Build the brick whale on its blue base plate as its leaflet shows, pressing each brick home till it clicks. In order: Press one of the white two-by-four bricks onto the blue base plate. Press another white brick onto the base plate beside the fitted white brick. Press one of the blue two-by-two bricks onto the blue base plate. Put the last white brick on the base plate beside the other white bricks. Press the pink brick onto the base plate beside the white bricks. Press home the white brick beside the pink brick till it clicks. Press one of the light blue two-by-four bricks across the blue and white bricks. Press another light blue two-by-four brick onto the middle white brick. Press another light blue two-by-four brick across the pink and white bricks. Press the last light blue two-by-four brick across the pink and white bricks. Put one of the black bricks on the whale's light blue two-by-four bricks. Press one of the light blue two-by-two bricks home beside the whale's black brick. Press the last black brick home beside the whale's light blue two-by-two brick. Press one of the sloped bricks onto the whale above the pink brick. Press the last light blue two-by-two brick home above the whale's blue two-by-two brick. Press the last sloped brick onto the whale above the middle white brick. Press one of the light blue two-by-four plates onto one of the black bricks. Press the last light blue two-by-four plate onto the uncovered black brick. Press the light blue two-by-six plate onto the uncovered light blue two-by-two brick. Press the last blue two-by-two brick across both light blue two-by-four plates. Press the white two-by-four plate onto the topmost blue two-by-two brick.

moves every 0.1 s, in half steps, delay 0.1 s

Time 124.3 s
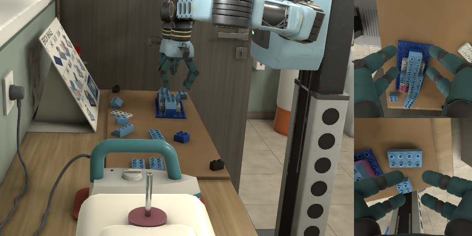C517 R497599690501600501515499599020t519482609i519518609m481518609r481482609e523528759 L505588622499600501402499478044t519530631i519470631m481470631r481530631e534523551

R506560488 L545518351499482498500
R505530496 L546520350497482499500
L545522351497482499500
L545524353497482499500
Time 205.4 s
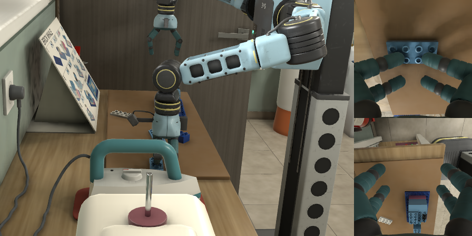C517 R491580707500600500600500508077t519454631i519547631m481546631r481455631e536525769 L499617532500600500492500600020t519518609i519482609m481482609r481519609e571535527

Lt500501500
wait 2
Lt500496501i500505500m500505500r500495500
hold
Lt500496501i500505500m500505500r500495500
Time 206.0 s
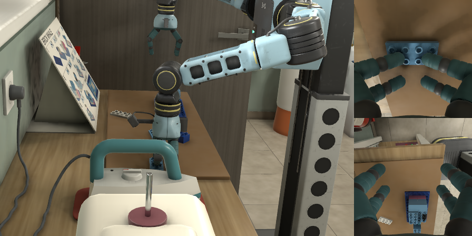C517 R491580707500600500600500508077t519454631i519547631m481546631r481455631e536525769 L499617532500600500492500600018t519517608i519483609m481483609r481518609e571536527

Lt500495500i500500499m500505500r500495500
Lt500500499i500499500m500505500r500495500
Lt500500499m500505500r500495500
Lm500505500r500495500
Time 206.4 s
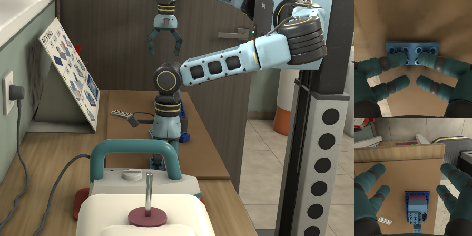C517 R491580707500600500600500508077t519454631i519547631m481546631r481455631e536525769 L499617532500600500492500600012t519513610i519485609m481489609r481512609e571536527

Lm500505500r500495500
Lm500504500r500495500
Lt500498500i500503499m500502499r500499499
Lt500496499i500506497m500504497r500497497
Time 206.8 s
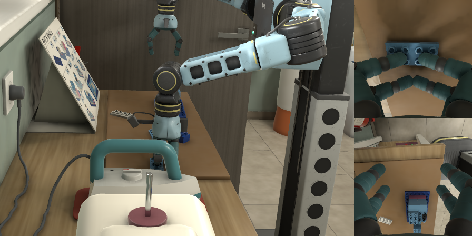C517 R491580707500600500600500508077t519454631i519547631m481546631r481455631e536525769 L499617532500600500492500600012t519514609i519485609m481493610r481507610e571536527

Lt500495498i500508496m500506495r500495495
Lt500495497i500508495
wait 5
L501484502
L503456505
L505436533
